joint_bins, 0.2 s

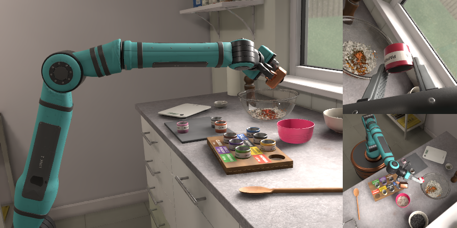R joints 29 15 79 68 46 48, 916 -307 234, 91 26 -32, 41 -48 77, 43. Camera -75 -1156 410, 52 81 -25, 83 -56 -7

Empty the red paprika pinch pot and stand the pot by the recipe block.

137 124 130 102 136 73 83
